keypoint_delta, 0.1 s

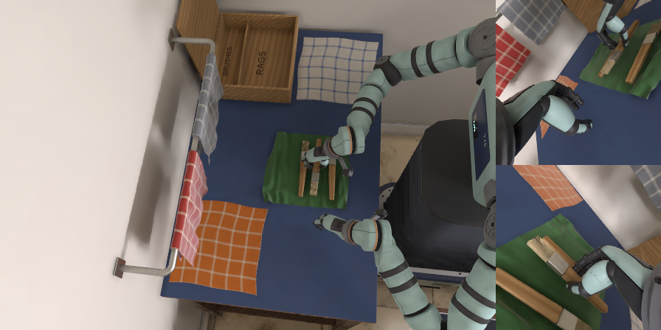R 91 1323 537, 7 100 -1, -98 7 16, 16, tips 13 24 104, 18 54 105, 4 54 105. L 115 1282 330, -7 100 5, 89 9 -45, 30, tips 13 -18 104, 18 -61 105, 3 -61 105. Base. Camera 1364, -8 92 38, 100 9 0

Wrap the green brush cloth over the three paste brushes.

R484499503486501503515499497t501510497i500494498m500497499 L500500500504501498496500502t500500500i500500500m500500500 B500500500
